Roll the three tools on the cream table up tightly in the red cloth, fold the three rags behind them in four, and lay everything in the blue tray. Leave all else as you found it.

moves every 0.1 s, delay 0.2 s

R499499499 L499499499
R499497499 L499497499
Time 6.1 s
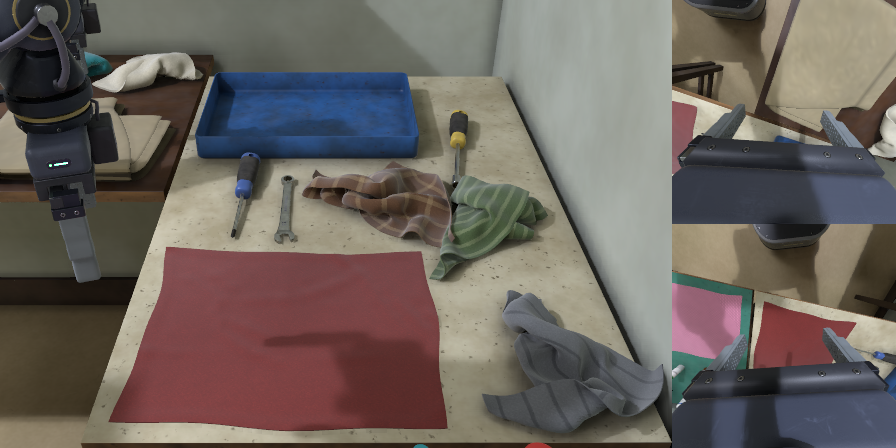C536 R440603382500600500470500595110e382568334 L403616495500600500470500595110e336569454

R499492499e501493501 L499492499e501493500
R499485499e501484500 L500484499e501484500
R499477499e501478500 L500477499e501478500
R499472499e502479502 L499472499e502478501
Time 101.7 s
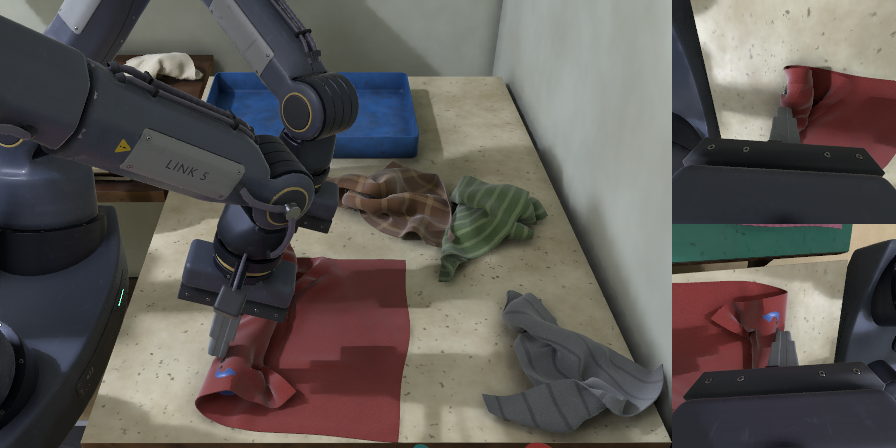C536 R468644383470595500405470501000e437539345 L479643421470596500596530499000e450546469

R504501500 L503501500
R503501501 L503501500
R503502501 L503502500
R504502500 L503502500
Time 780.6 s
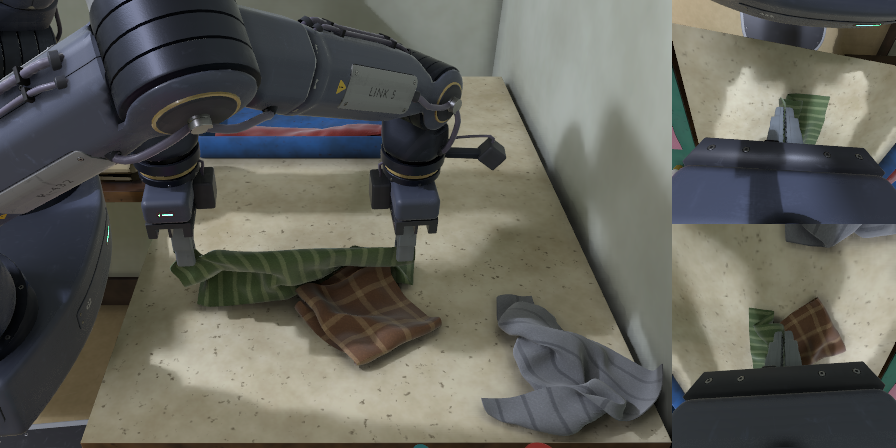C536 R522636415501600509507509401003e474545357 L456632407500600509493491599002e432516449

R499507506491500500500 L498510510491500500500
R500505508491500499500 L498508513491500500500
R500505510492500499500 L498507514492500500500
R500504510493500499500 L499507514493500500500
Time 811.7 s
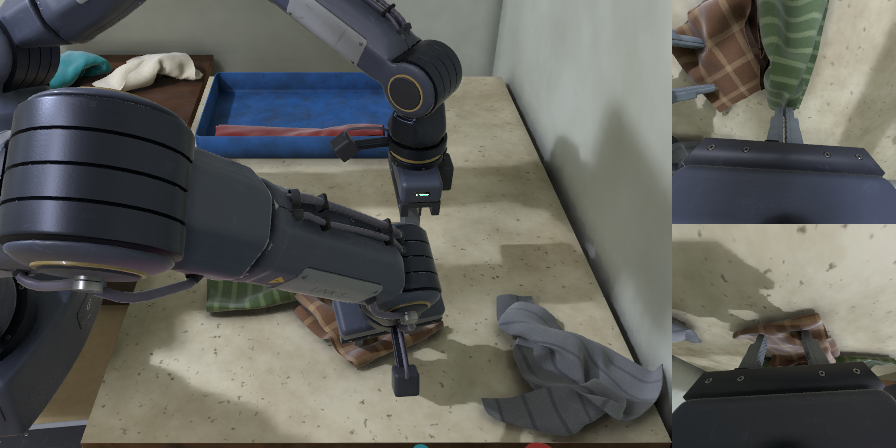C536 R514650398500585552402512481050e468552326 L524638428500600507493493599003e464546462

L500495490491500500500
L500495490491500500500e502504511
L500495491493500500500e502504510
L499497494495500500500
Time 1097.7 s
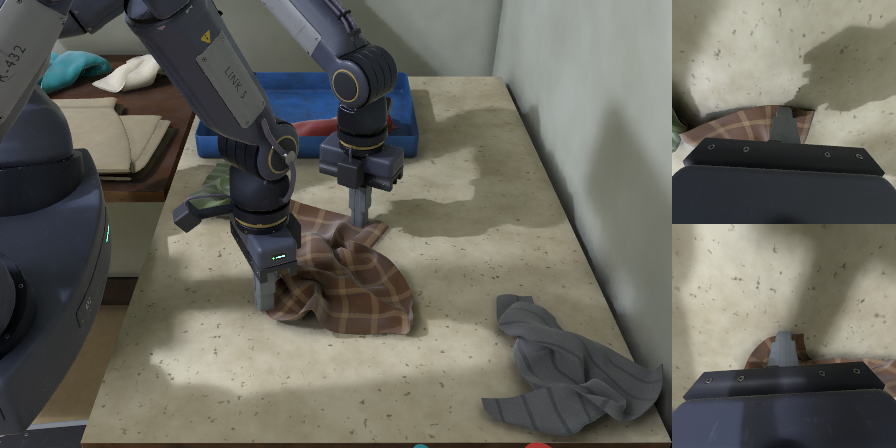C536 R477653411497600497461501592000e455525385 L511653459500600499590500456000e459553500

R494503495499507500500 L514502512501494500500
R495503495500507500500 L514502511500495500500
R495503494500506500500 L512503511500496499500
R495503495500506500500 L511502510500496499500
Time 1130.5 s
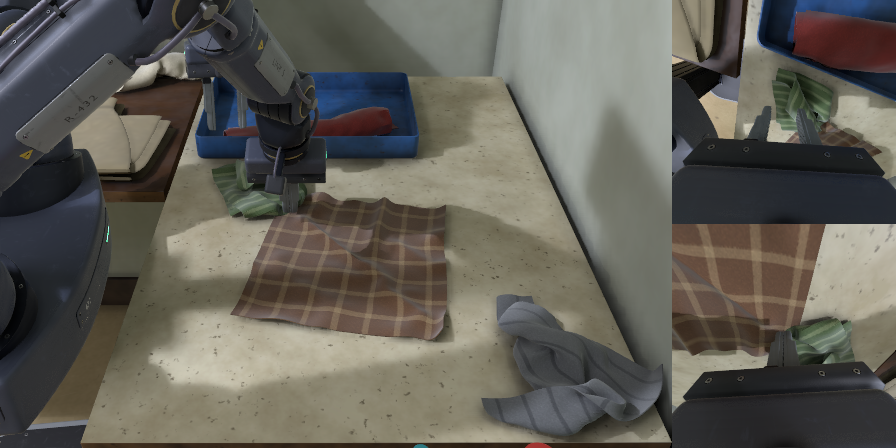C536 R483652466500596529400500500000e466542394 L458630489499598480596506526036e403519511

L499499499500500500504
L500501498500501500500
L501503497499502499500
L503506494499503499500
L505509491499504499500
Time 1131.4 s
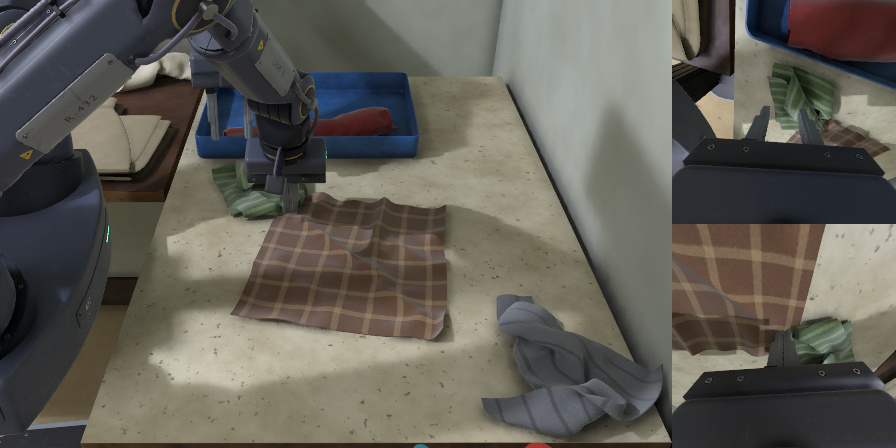C536 R483652466500596529400500500000e466542394 L461634485499597477598505518040e408523516

L505507493499504498500
L503504495500503499500
hold
hold
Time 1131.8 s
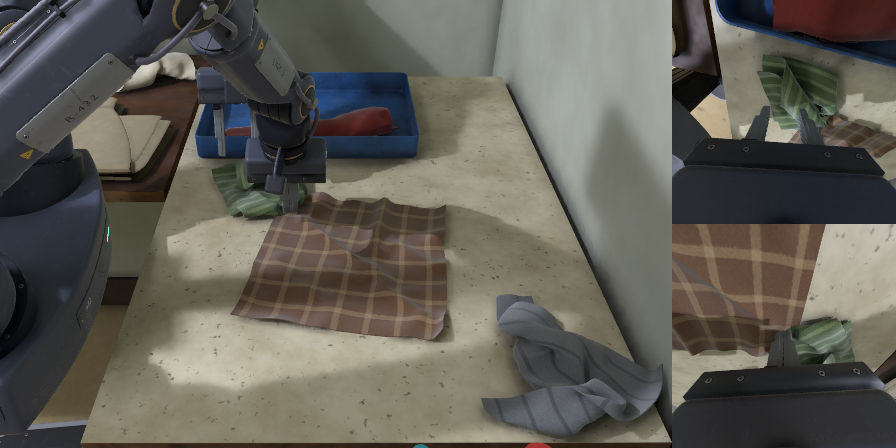C536 R483652466500596529400500500000e466542394 L463638482500597475599503511040e413526518

hold
L499501498
L499504498
L499508497
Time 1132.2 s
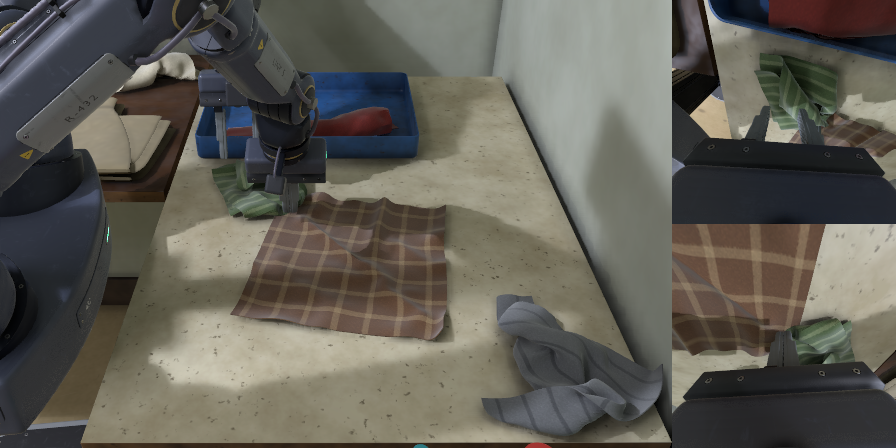C536 R483652466500596529400500500000e466542394 L464639481500597476599503511040e413526518

L500511496
L500514494
L499516494
L499516494
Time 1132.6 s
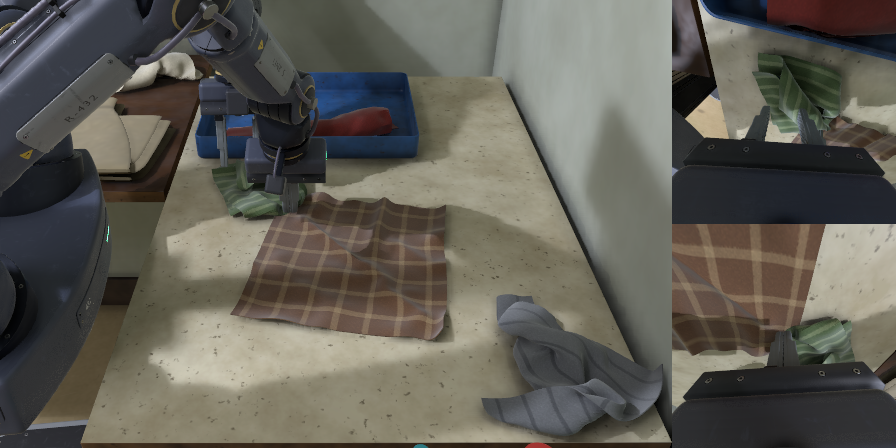C536 R483652466500596529400500500000e466542394 L464643480500597476599503511040e417529519

L499513495
L499509496
L499505498
L499503498
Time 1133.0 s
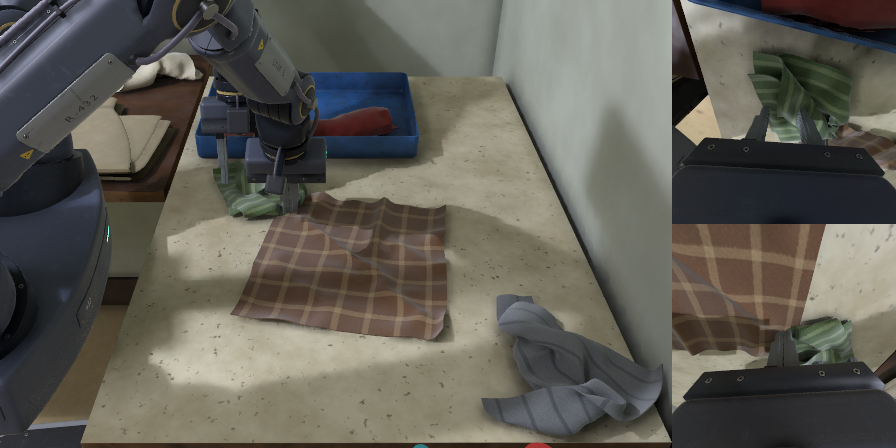C536 R483652466500596529400500500000e466542394 L464649478500597476599503511040e422532520

hold
hold
hold
hold
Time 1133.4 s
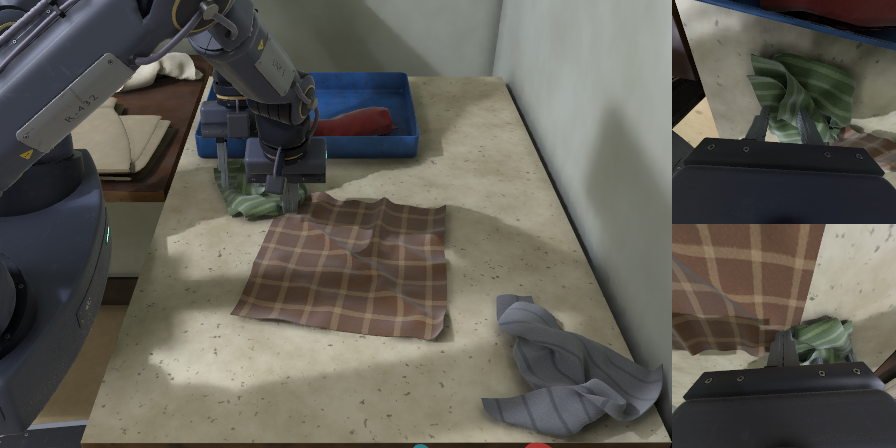C536 R483652466500596529400500500000e466542394 L463650478500597476599503511040e422532520

L500499499500500500494
hold
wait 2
L499499500500500500494
hold
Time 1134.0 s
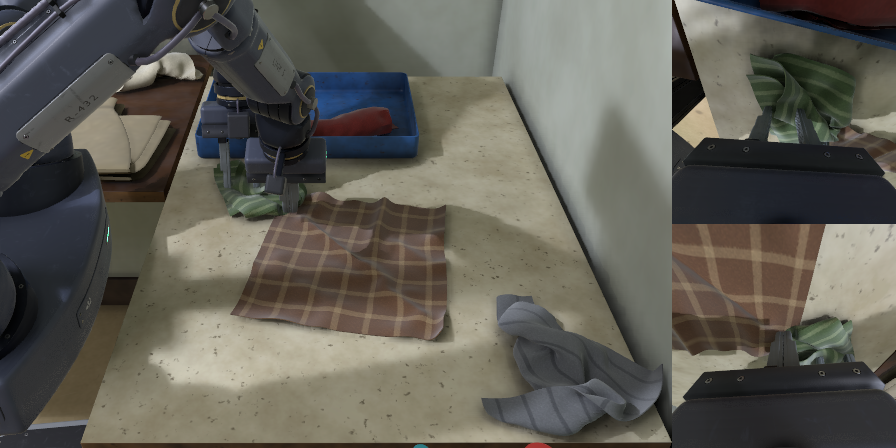C536 R483652466500596529400500500000e466542394 L464650478500597475599503511034e422533520

L499499499500500500494
hold
L500500499500500500494
hold
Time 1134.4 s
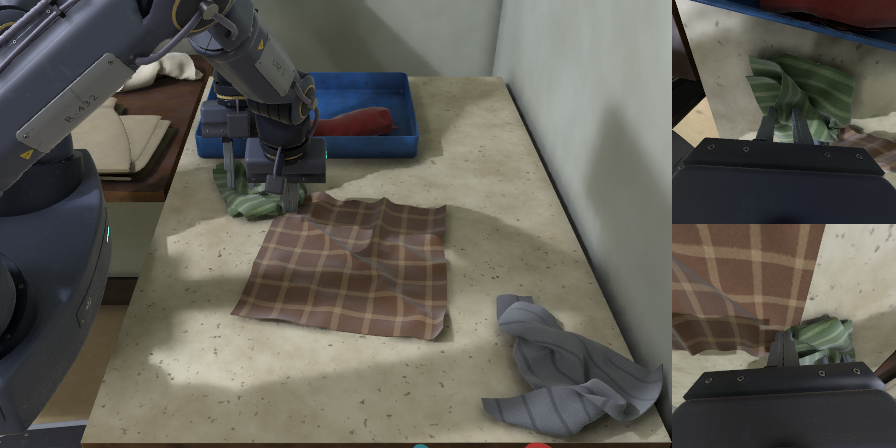C536 R483652466500596529400500500000e466542394 L464650478500597475599503511022e422533520

L499500499500500500494
L499499499
L499499499500500500497
hold
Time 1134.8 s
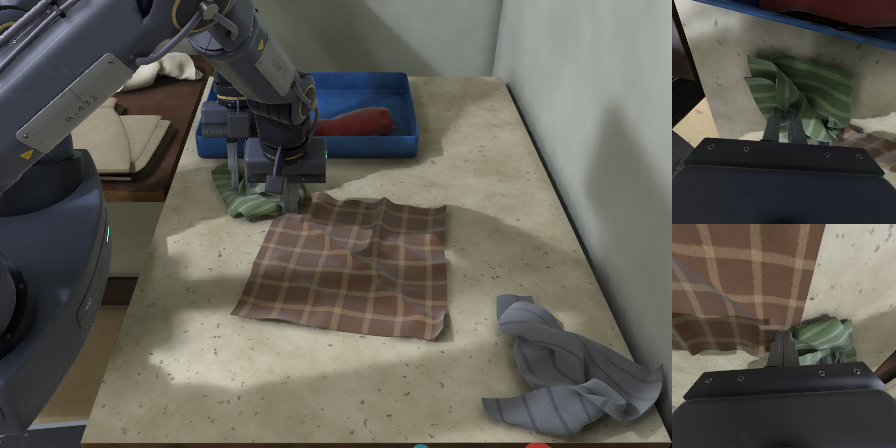C536 R483652466500596529400500500000e466542394 L464650478500597475599503511010e422533520

L499499499500500500497
hold
hold
hold
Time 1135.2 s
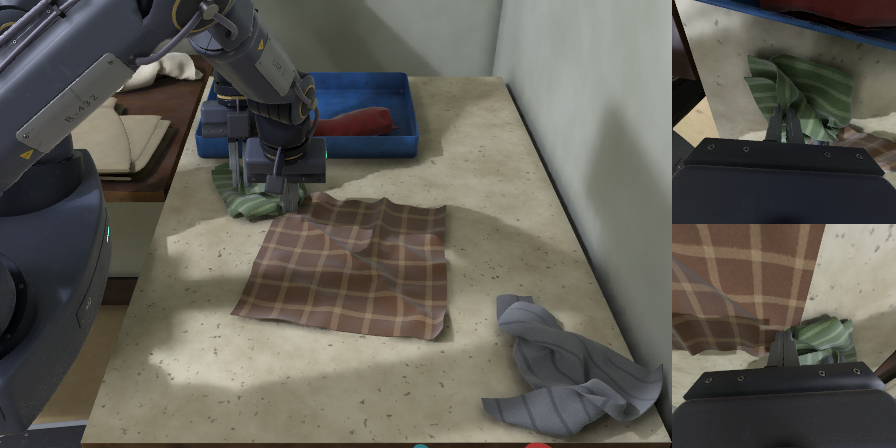C536 R483652466500596529400500500000e466542394 L464650478499597475599503511006e422533520

hold
L499500499500500500504
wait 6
L500498500
L500496500
L500494501499500499500
L500491501
L500489502498500500500
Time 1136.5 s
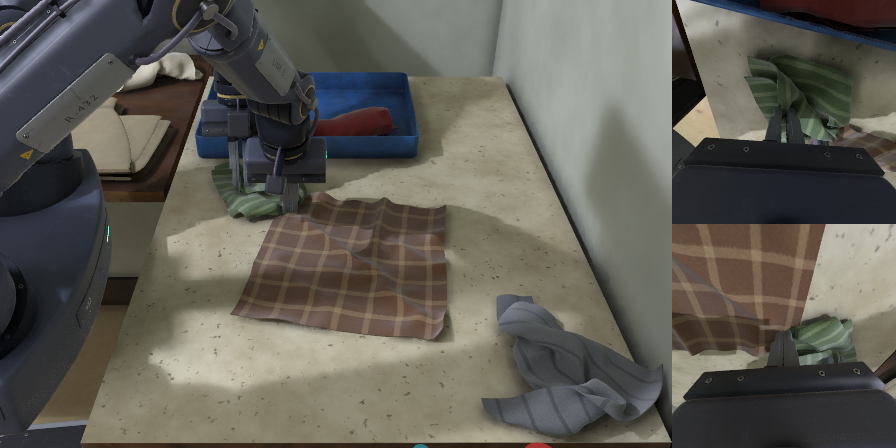C536 R483652466500596529400500500000e466542394 L464649478500597475599503511006e421532520

L501487502498500500500
L502487503498499500500e489500505
L503488503498500501500e491501505
L504489505498500502500
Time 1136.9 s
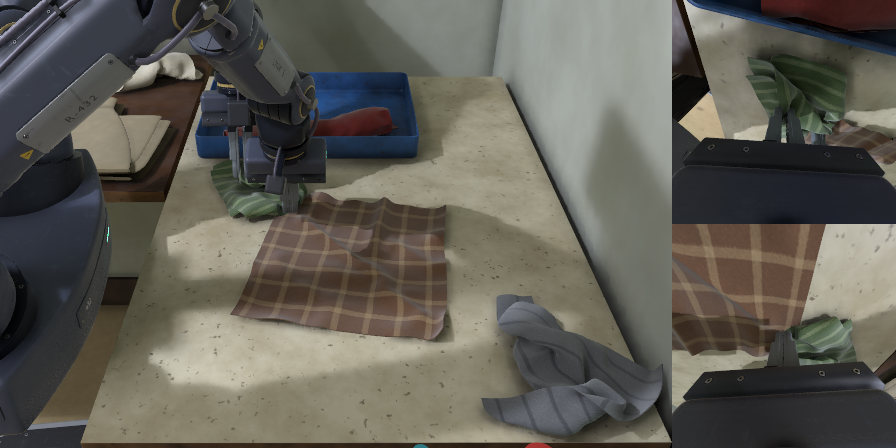C536 R483652466500596529400500500000e466542394 L464645479500596472599503511006e416531521

L505489507498500503500
L506489509498500504500
L506490508497501504500
L506491508497501504500
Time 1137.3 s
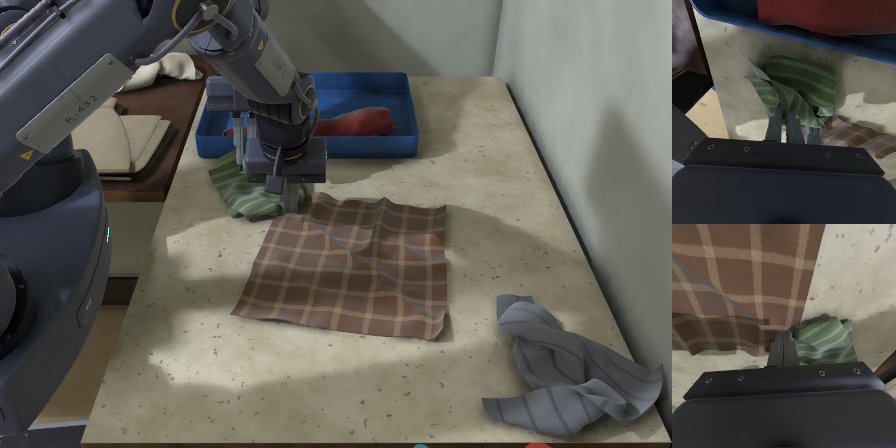C536 R483652466500596529400500500000e466542394 L466640482497595469599507511006e415531522

L505492507498501504500
L503494504
L502496502500500501500
hold
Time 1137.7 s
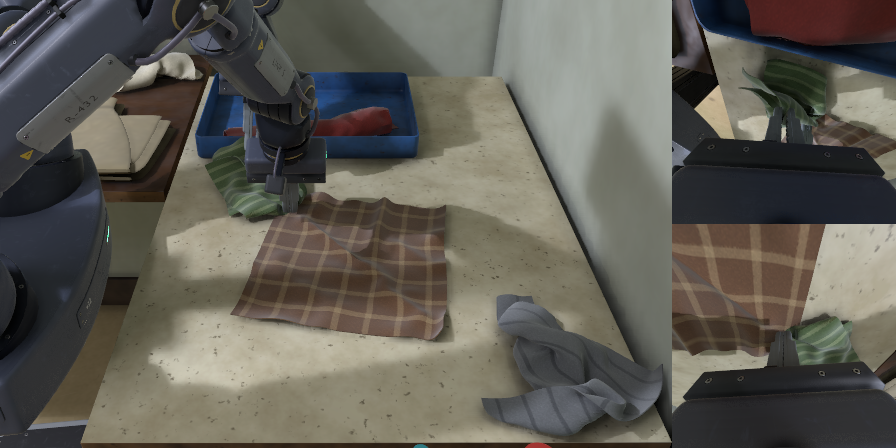C536 R483652466500596529400500500000e466542394 L469637486491594466599513509006e415533524

hold
hold
hold
hold
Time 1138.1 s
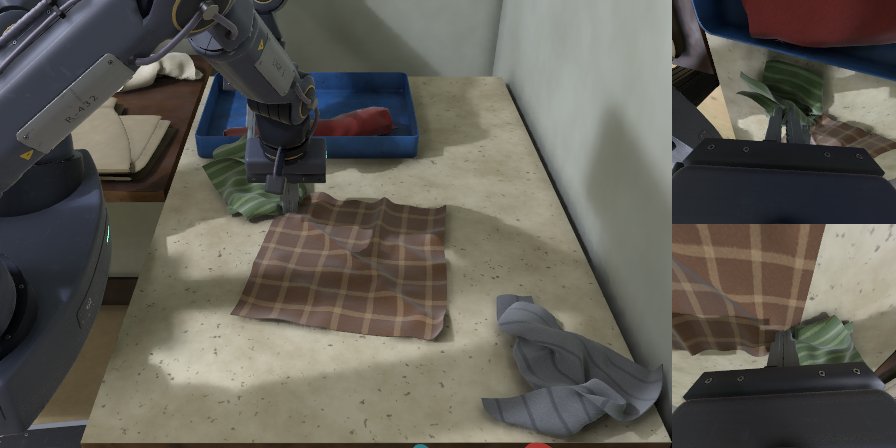C536 R483652466500596529400500500000e466542394 L469636486491594466599513510006e415533524

L500500500500501501500
L502500501501501503500
L504501503501501505500
L506502505502501506500
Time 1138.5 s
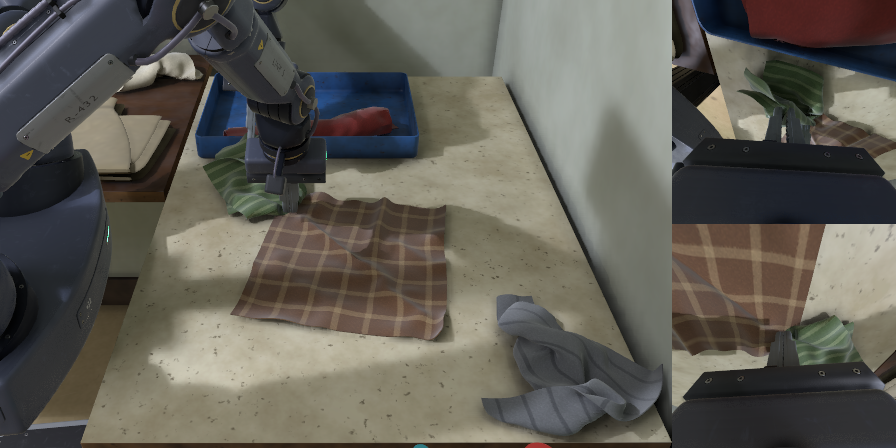C536 R483652466500596529400500500000e466542394 L469637486490594466599514509006e417534524

L508503506502501508500
L509504507502502509500
L510504507502502509500
L509505507503502508500
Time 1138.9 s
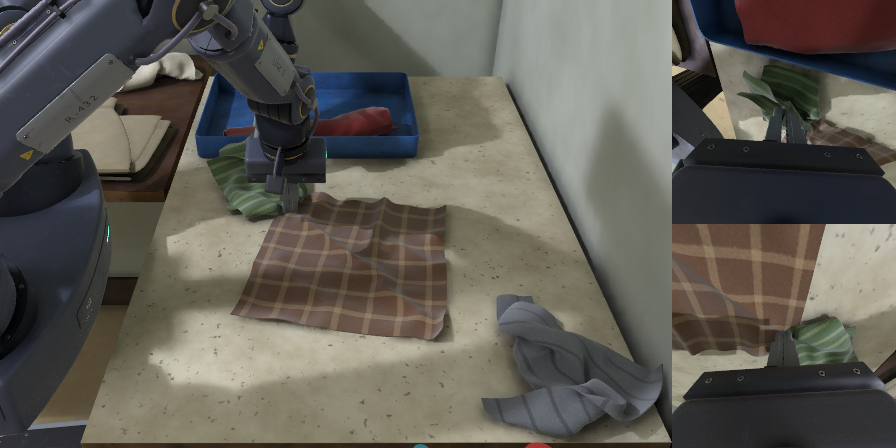C536 R483652466500596529400500500000e466542394 L473638488480593468597524508006e424539524

L508505506503502508500
L508506506503502508500
L508507505502501507500
L507508504503501506500
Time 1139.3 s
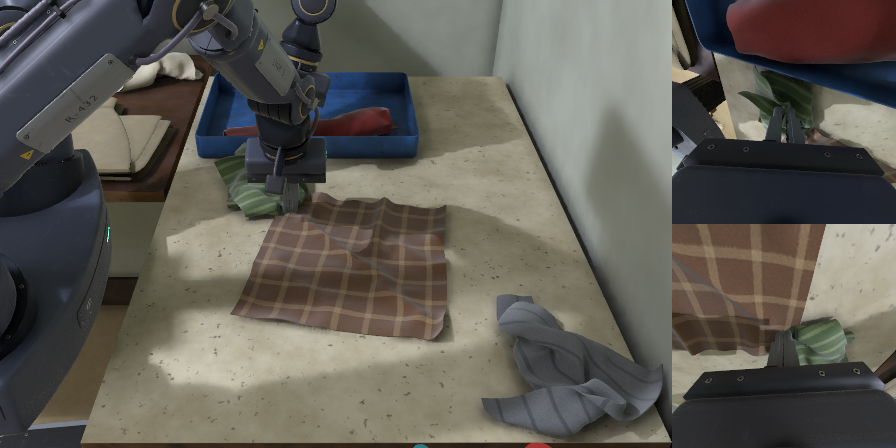C536 R483652466500596529400500500000e466542394 L476640492468590472593535506006e433545524

L506509504503501506500
L506510503503502505500
L506510503504502503500
L505509502504501502500
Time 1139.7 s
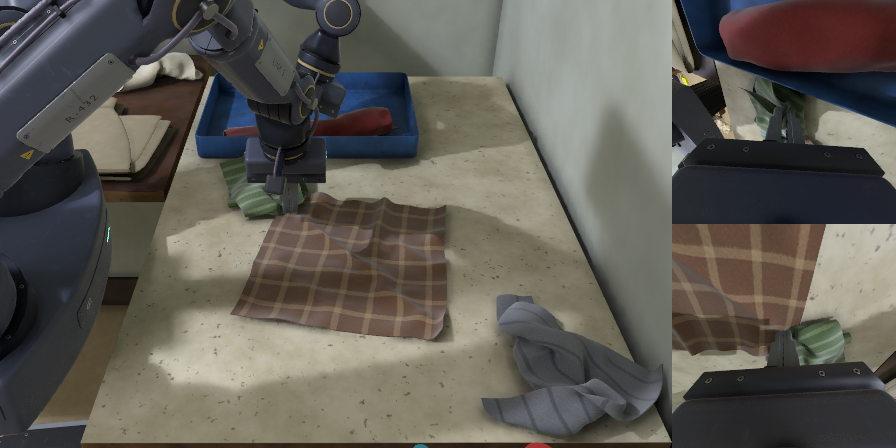C536 R483652466500596529400500500000e466542394 L480645494458588476589544506006e440551522

L503507501503501501500
R499503499 L501505501502501500500
hold
R499502499
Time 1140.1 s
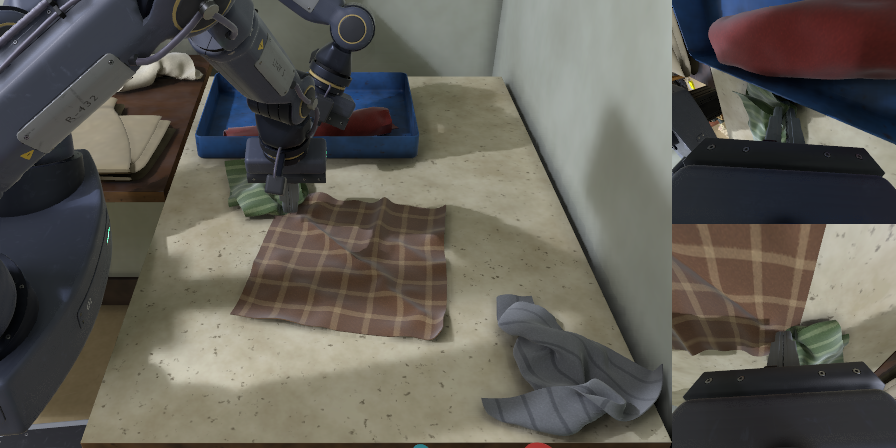C536 R483652466500596529400500500000e466542395 L482648495456588481589546506006e443553520

hold
hold
L499499499500500500520
hold
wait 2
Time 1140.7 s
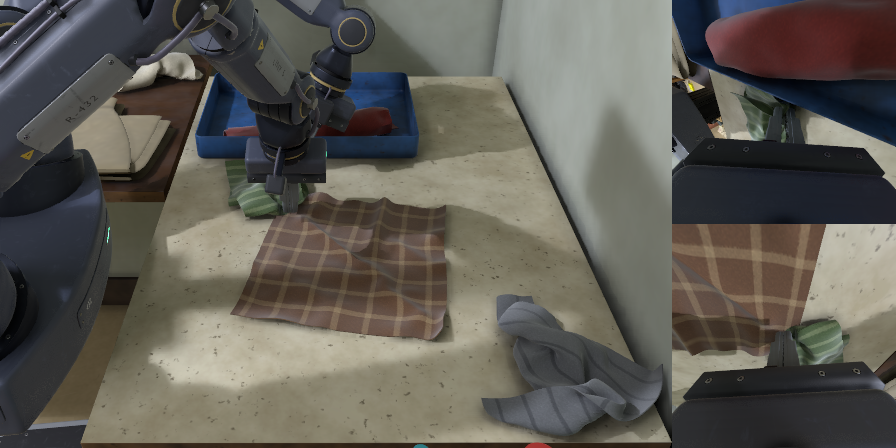C536 R483652466500596529400500500000e466542395 L482648495456588481589546506006e444553520

hold
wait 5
L501498499
L502496499
L503493500
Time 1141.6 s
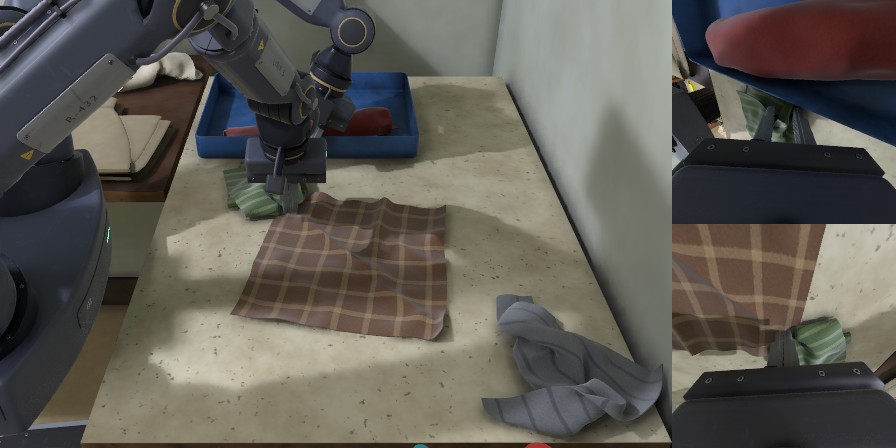C536 R483652466500596529400500500000e466542395 L482648495456588481589546506026e444553520

L504491501501499499500
L504488501501499498500
L503485499500500497500
L500482498500500494500
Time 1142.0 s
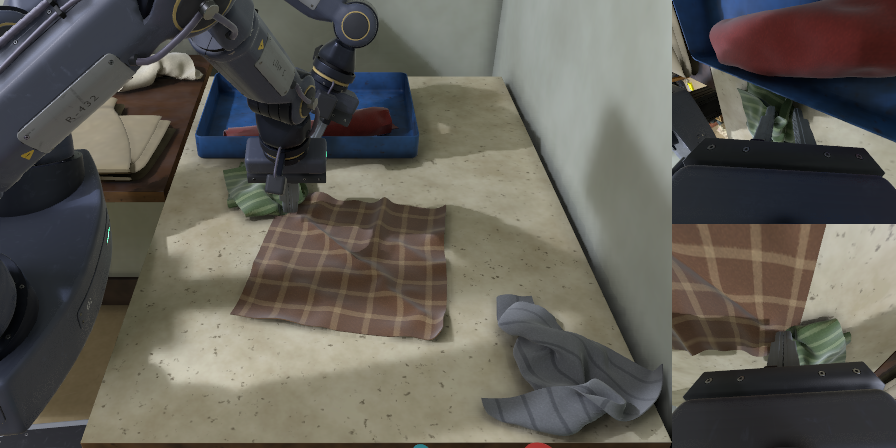C536 R483652466500596529400500500000e466542395 L483645495457588481589545507026e443552520

L497481497500500492500
L494479496500500490500
L493478495500500488500
L492477495500501488500
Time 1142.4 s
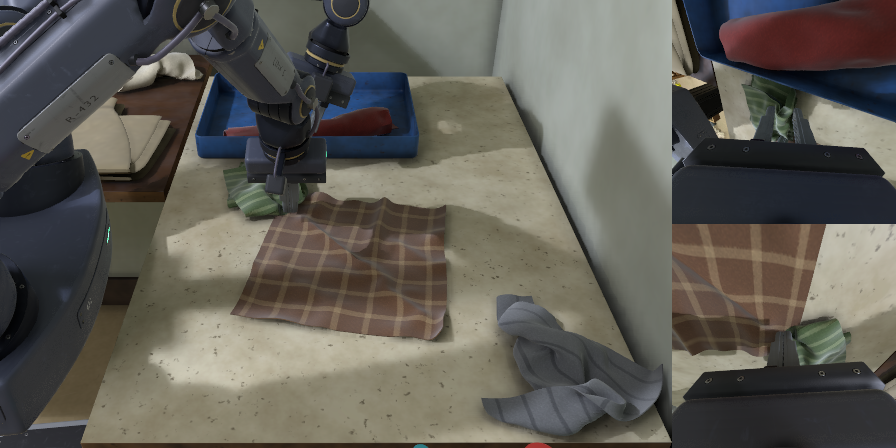C536 R483652466500596529400500500000e466542395 L483637494467592481594535507026e436543520

L492478495500501488500
L493480495499500489500
L494482496499500490500
L495486497500500493500
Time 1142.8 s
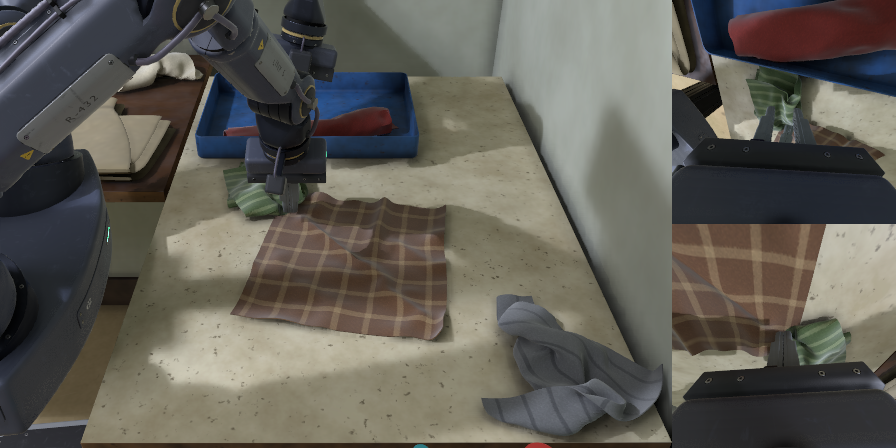C536 R483652466500596529400500500000e466542395 L480629493483597481598518506026e424533519

L497491498500500496500
L498496499500500498500
L499498499
hold
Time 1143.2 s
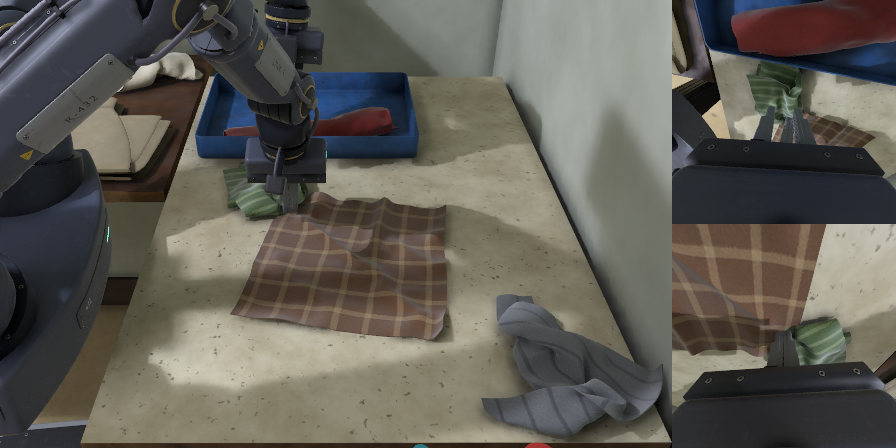C536 R483652466500596529400500500000e466542395 L479625492490598481599511506026e418529518

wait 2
R499500498
R499497497
R499491496
R500484495500501500500
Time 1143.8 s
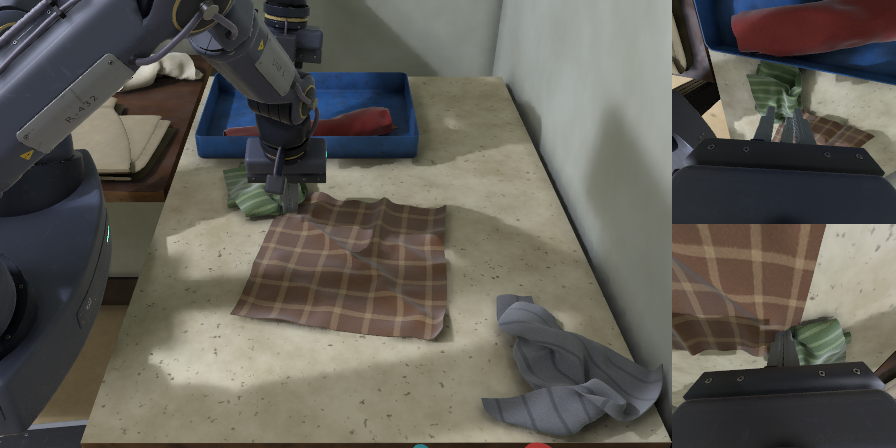C536 R483652466500596529400500500000e466542394 L479625492490598481599511506026e418528518

R502479493
R504478491
R506479488
R508481485
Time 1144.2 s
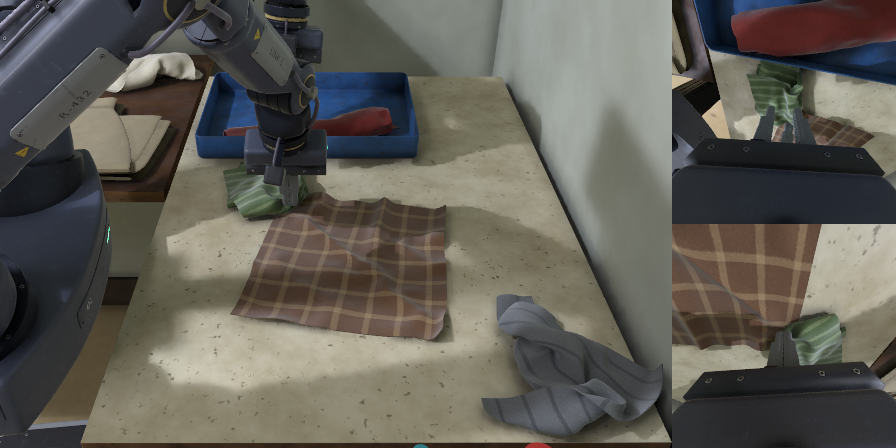C536 R484646464500596529400500501000e464537390 L479625492490598481599511506026e418528518

R510482482
R511484482
R513484481
R512484481
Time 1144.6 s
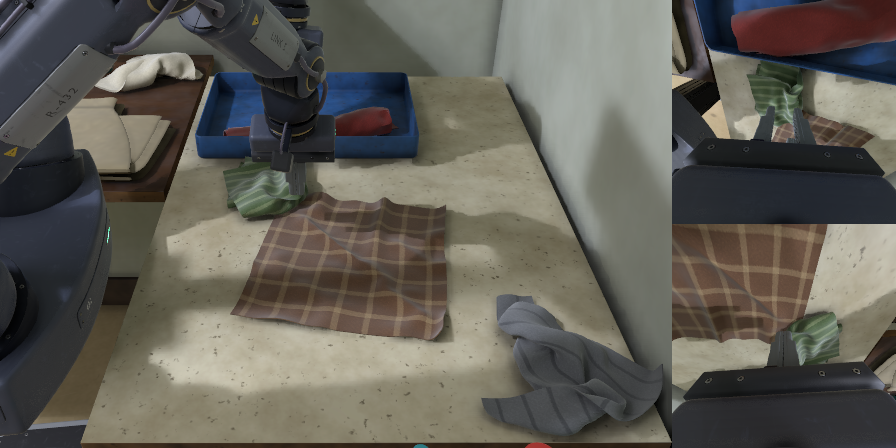C536 R488638458500596529400500501000e464534382 L479625492490598481599511506026e418528518

R512483481
R511484481
R511485483
R509487485
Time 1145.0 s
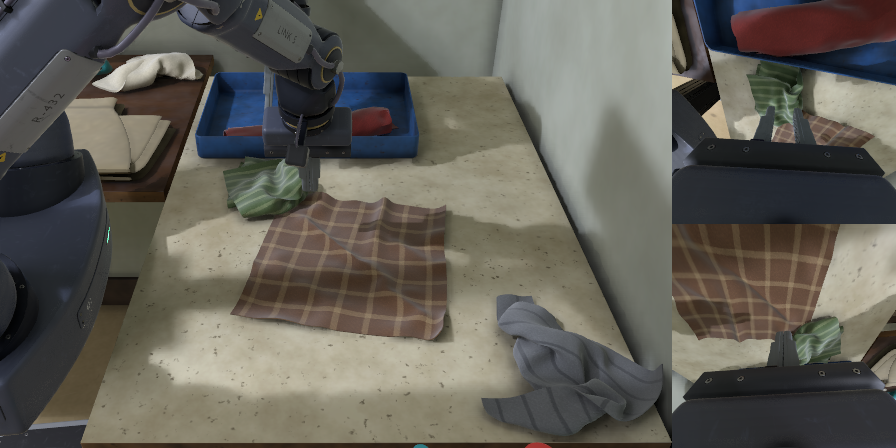C536 R493632450500596529400500501000e463531374 L479625492490598481599511506026e418528518

R507491490
R504494493
hold
hold
